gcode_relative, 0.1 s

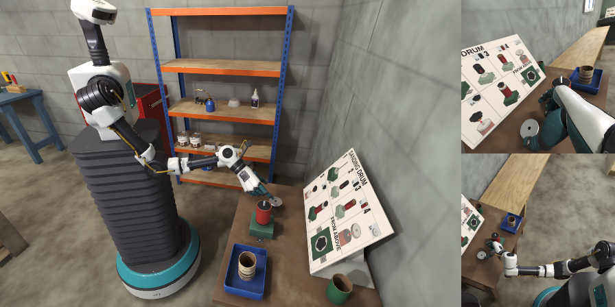R 612 -348 114, 75 -2 -66, -3 -100 0, 52, tips 15 1 124, 15 93 125, 6 43 74, -10 40 66, -21 39 60. Base. Camera 355 -982 717, 13 83 -54, 99 -16 -1

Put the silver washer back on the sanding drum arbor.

G91 G1 X4.5 Y0.7 Z-8.7 A0.0 B0.1 C-0.8 S52.5
